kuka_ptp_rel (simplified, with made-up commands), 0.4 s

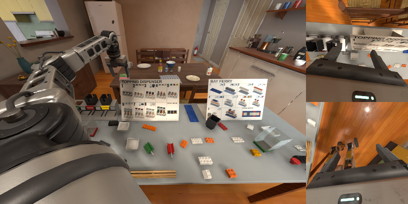R joints 103 79 -98 143 -85 91 -116, 269 -260 260, 0 0 -100, 0 -100 0, 110. L joints 90 83 -75 65 -99 94 17, 394 647 314, 15 10 -98, 59 -81 1, 86. Torso joints 474. Base. Head 45 38. Camera 101 61 580, 56 56 -61, 71 -71 0

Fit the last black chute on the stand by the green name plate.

R: PTP_REL {A1 0.01, A2 0.15, A3 0.01, A4 0.07, A5 0.00, A6 0.03, A7 -0.07}
L: PTP_REL {A1 -0.02, A2 -0.08, A3 0.00, A4 0.04, A5 0.00, A6 -0.02, A7 0.12}
SET_base({forward 0.0, left 0.0, turn_left -12.89})
